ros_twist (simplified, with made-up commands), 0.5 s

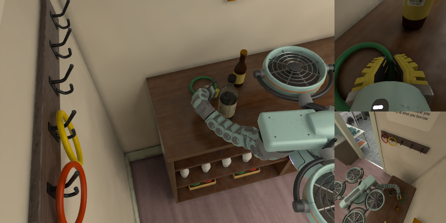R 391 -515 18, -52 -64 -57, -78 63 0, 13. Camera 617 497 1262, 3 -58 -81, -100 4 -7

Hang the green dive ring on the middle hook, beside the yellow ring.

twist: {linear: {x: -0.014, y: 0.018, z: 0.049}, angular: {x: 0.16, y: 0.19, z: 0.00}}
gripper: {position: 0.005}
